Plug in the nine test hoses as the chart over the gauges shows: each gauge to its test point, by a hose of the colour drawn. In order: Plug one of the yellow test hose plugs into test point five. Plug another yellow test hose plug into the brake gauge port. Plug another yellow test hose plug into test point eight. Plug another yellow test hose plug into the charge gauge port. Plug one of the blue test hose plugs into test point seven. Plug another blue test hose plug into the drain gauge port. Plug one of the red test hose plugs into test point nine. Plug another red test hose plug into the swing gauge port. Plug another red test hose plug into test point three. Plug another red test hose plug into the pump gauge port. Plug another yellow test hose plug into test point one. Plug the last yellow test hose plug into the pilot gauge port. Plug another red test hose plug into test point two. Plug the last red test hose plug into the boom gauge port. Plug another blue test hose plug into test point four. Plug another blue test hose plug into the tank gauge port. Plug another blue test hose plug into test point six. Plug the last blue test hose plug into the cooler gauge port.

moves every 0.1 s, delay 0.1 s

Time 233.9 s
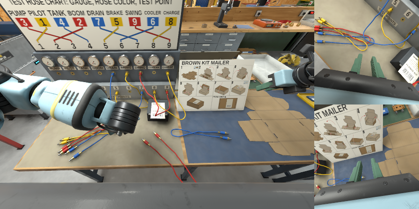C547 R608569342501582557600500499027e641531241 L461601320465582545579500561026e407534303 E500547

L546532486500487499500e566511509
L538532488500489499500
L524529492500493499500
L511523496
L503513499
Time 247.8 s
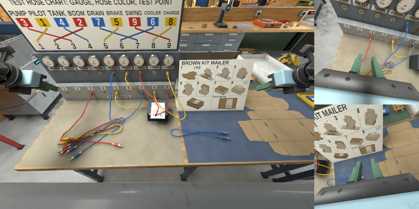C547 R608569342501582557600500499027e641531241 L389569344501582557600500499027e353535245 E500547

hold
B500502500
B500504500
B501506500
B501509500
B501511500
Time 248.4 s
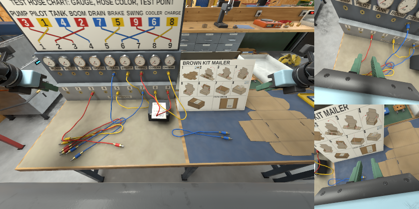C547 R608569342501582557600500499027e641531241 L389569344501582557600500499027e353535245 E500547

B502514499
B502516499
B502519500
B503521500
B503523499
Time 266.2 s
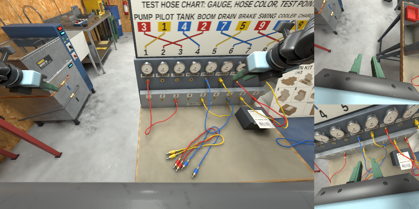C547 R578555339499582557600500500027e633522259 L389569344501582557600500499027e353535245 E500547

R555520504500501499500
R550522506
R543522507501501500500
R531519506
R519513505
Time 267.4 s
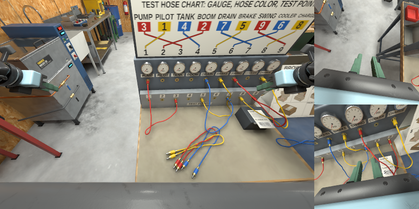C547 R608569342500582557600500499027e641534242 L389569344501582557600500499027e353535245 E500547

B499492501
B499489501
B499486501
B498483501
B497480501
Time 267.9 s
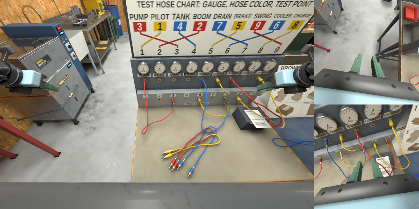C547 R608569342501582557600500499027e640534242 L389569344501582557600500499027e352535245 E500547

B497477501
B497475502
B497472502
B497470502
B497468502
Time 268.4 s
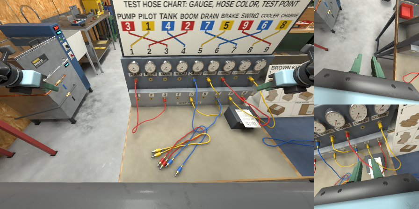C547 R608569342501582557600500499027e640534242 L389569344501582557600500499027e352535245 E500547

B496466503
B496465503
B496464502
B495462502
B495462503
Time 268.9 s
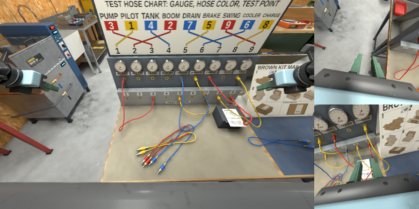C547 R608569342500582557600500499027e639534242 L389569344501582557600500499027e351535246 E500547

B496462503
B496461502
B496461502
B496462503
B495462503
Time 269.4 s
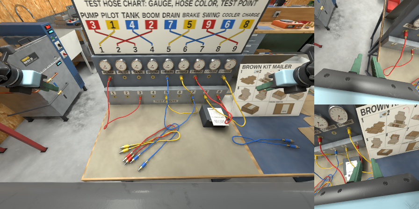C547 R608569342500582557600500499027e639534242 L389569344501582557600500499027e351535246 E500547

B495463503
B496464502
B496466502
B496467502
B497469502
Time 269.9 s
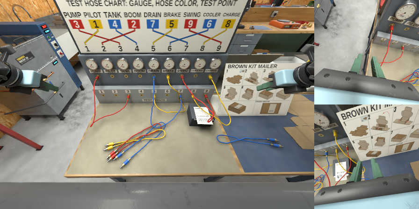C547 R608569342500582557600500499027e639534242 L389569344501582557600500499027e351535245 E500547

B497471502
B497473502
B497476502
B498479501
B498482501
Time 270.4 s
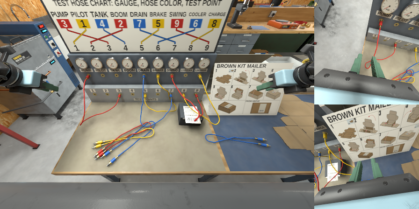C547 R608569342500582557600500499027e640534242 L389569344500582557600500499027e352535245 E500547

B498485501
B498487501
B499490501
B499494501
hold
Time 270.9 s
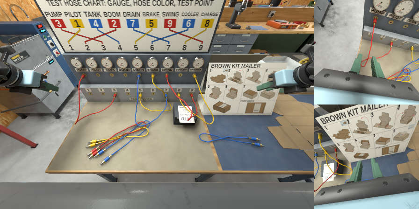C547 R608569342500582557600500499027e641534242 L389569344500582557600500499027e352535245 E500547

hold
L502505497500495500500
L507510493500488500500
L513516488500478500500
L517521484500470500500
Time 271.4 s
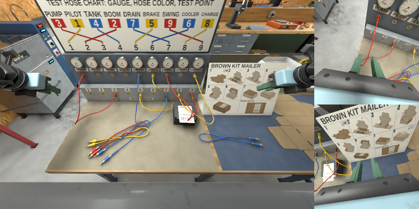C547 R608569342500582557600500499027e641534242 L391572342493582557599500512027e353535246 E500547

L519526481500465500500
L520529479500463500500
L521530478500462500500
L522532477500461500500
L522534477500461500500
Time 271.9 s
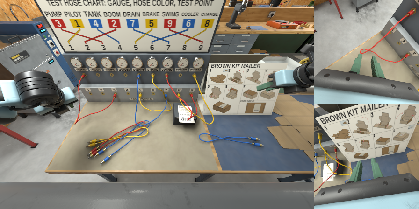C547 R608569342500582557600500499027e641534242 L402587331460582540570500571027e360535263 E500547

L522535477500461500500e530512543
L522537477500461500500e532506540
L521538478501461500500e533498536
L519540480501463500500e531498530
L515539484501468500500e524508521
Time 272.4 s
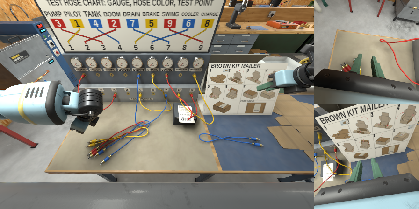C547 R608569342501582557600500499027e641534242 L413608318443582502504500600027e376539285 E500547

L510534489500480499500e514516511
L505526495e506514505
L502514499
L500505500
hold
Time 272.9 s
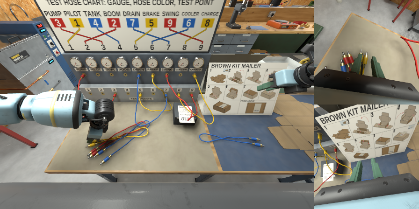C547 R608569342500582557600500499027e641534242 L417621314444582488480500598027e384544292 E500547

L500500500500500500500
L500500500500500500497
L497501499501500497500
L493503498501500494496
L489504498502500492500
L488504498502499490500
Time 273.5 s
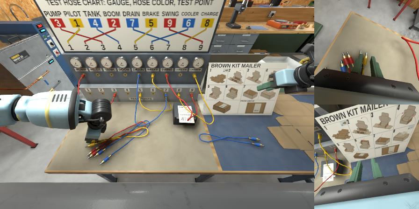C547 R608569342500582557600500499027e641534242 L416622314448585489480500598022e381544289 E500547

L488504498502499489500
L488505498502500490495
L488505497502500490500
L488505498502500490500
L490509498502500491500
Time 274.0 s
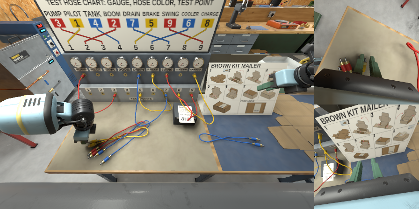C547 R608569342500582557600500499027e641534242 L409624313465593492479500598017e369544277 E500547

L493514498502500493500
L499514499
L504512501
L509507502
L511503503
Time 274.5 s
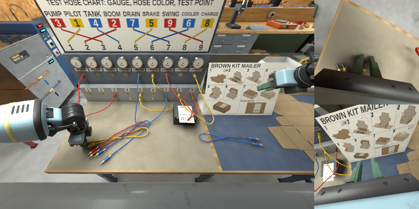C547 R608569342500582557600500499027e641534242 L407630312475597495479500598017e366546272 E500547

L509501502
L505501501500500499483
hold
hold
hold
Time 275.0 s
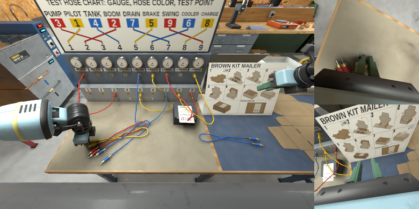C547 R608569342500582557600500499027e641534242 L410631313474597495479500598005e367547275 E500547

hold
hold
L500492500
L499484502500501500500
L495483509500504500500
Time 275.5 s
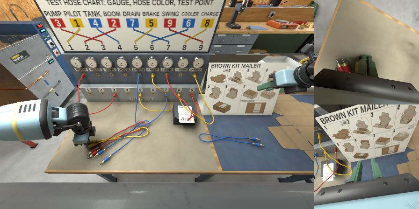C547 R608569342500582557600500499027e641534242 L410630313475597494479500598004e367546274 E500547

L492489514500507500500
L492498516500509500500e502495503
L493507515500508500500
L495514509500505500500
L498516503500502500514
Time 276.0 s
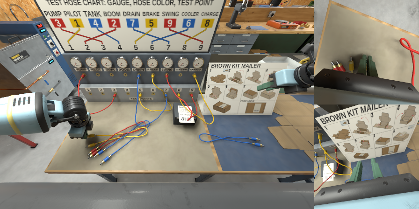C547 R608569342500582557600500499027e641534242 L407626320474597498491500600004e367544275 E500547

L500510500
L501503500
hold
L500499499
L500493500
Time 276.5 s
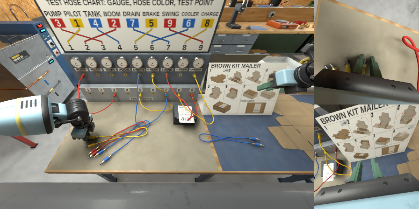C547 R608569342500582557600500499027e641534242 L407630321474597498493500600018e368546276 E500547

L500486500500500501500
L504483500500500505503
L508485500499500510505
L510489500499501514500
L511493500499502515500
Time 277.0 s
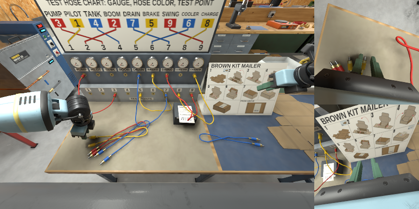C547 R608569342500582557600500499027e641534242 L408624321467594498493500600023e370543278 E500547

L511495500499501514500
L509496499499501513503
L507497499500501510500
L505499500500500507500e514498511
L503500500
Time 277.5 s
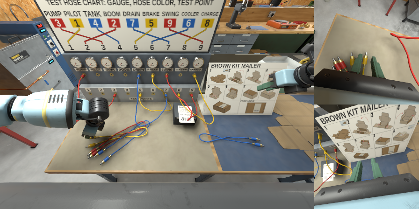C547 R608569342500582557600500499027e641534242 L413621320445584498495500600026e381544289 E500547

hold
hold
hold
L499505500500499500500
L498512499500498499500
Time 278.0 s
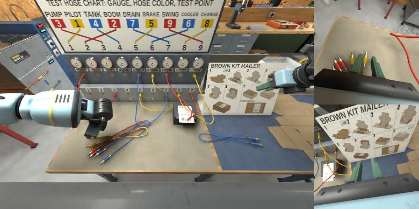C547 R608569342500582557600500499027e641534242 L414622320443582497495500600026e383544291 E500547

L498516499500498499500
L499516499
L500515499500499500500
L500512500
L500507500
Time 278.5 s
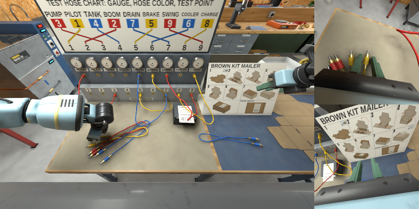C547 R608569342500582557600500499027e641534242 L413629320443582495492500600026e384548291 E500547

hold
hold
L500501500500500500474
hold
hold
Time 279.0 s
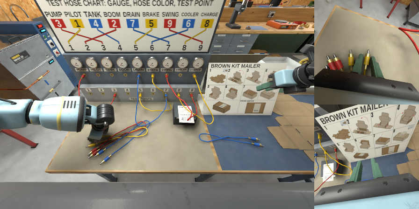C547 R608569342500582557600500499027e641534242 L413630320443582495492500600016e385549292 E500547

hold
hold
hold
hold
hold
hold
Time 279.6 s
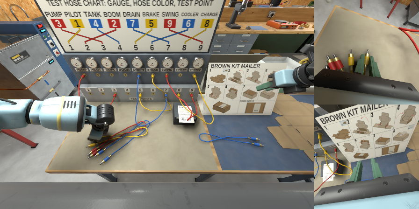C547 R608569342500582557600500499027e641534242 L413630320443582495492500600014e385549292 E500547

hold
hold
hold
hold
L499491501500503499500
L499478502500506499500
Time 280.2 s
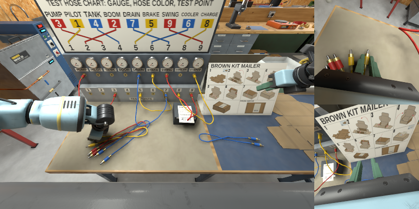C547 R608569342500582557600500499027e641534242 L413630320443582495492500600014e385549292 E500547

L499462503500509499500
L498450504500513499500
L497442507500516499500
L495439509499519499500e484466483
L494439511499521499500e483467479
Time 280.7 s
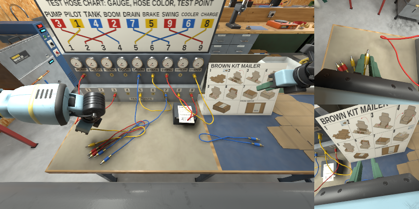C547 R608569342500582557600500499027e641534242 L413609322445583508513499599014e377537286 E500547

L493438513499523498500
L492438516498525498500
L491441517498527498500
L490441518498527498500
L490441518498527498500
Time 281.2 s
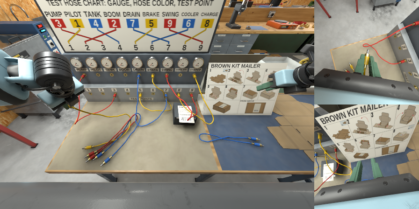C547 R608569342500582557600500499027e641534242 L409575330457586528555500583014e368523273 E500547

L491441518498527498500e493485482
L492441517498526499500e497485486
L493441515498524499500e500485491
L493443512497522499500
L494442511498519500500
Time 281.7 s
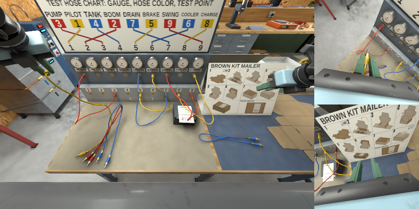C547 R608569342500582557600500499027e641534242 L404543339478588541588500547014e364515263 E500547

L496444509498517500500
L498444507499515500500
L498445505499513500500e516476506
L498446504499511500500e520473508
L498446503499510500500e523472508
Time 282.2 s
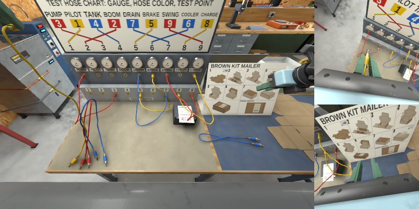C547 R608569342500582557600500499027e641534242 L402511343493590543599500517014e370505266 E500547

L499451502499509500500
L499458502499507501500
L499468502500506501500
L499478501500504500500
L499489501500502500500
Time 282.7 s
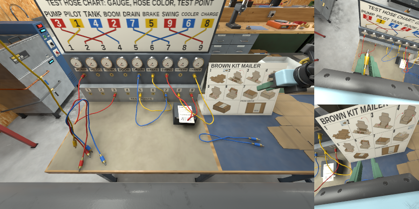C547 R608569342500582557600500499027e641534242 L401486344500590543600500501014e383491270 E500547

L500496500
hold
hold
hold
hold
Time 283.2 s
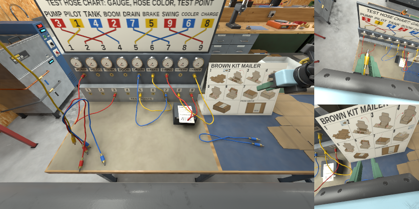C547 R608569342500582557600500499027e641534242 L401483344501590543600500499014e385490270 E500547

hold
hold
hold
hold
hold
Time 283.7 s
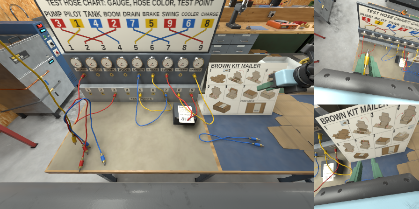C547 R608569342500582557600500499027e641534242 L401484344501590543600500499014e385490270 E500547

hold
hold
hold
hold
hold
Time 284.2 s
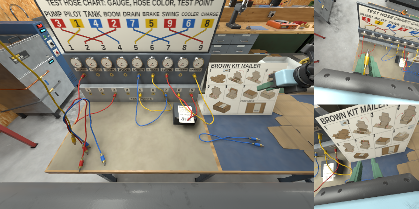C547 R608569342500582557600500499027e641534242 L401484344501590543600500499014e385490270 E500547

hold
L508493503501500500500
L516487505503500500500
L522482506505500500500
L524480507506500500500
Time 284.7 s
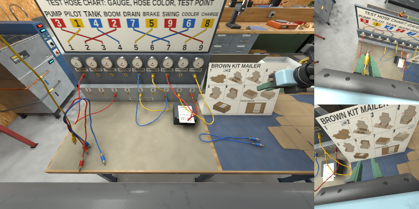C547 R608569342500582557600500499027e641534242 L405481345501590544600500499014e388488271 E500547

L525479507506500500500
L525479508506500500500
L525478508506500500500
L525478507506500500500
L525480507506500500500
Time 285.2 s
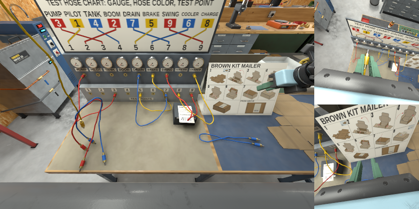C547 R608569342500582557600500499027e641534242 L418470349501584554600500499014e398482273 E500547

L523481507506500500500
L520483506505500501500
L518484505505500500500
L517486505504500500500
L514488504503500500500
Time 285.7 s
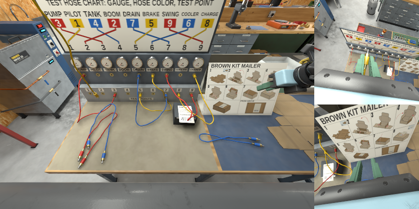C547 R608569342500582557600500499027e641534242 L430460352501578562600500499014e410477274 E500547

L513490504503500500500
L510491503503500500500
L506495502
hold
hold
